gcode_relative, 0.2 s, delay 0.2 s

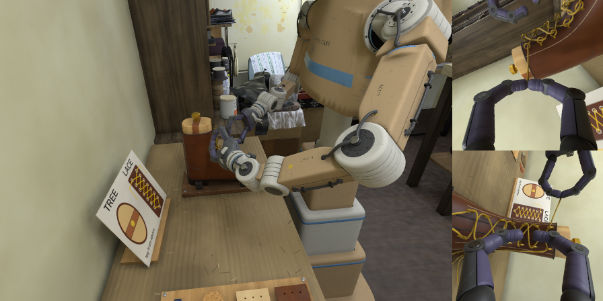R 396 0 200, 73 62 -29, 28 12 95, 12, tips 0 -15 130, 0 14 130. L 455 95 250, 41 -91 -2, 31 15 -94, 0, tips 0 8 130, 0 -7 131. Base. Camera 447 828 642, -4 -86 -51, -100 8 -5

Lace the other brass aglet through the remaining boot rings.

T1 G91 G1 X10.8 Y-0.1 Z-15.1 A-1.9 B3.6 C0.7 S12.8
T2 G91 G1 X-8.7 Y25.5 Z28.0 A6.0 B-12.2 C-0.4 S0.0
T2 M100 (index) 0.0 1.2 -1.1
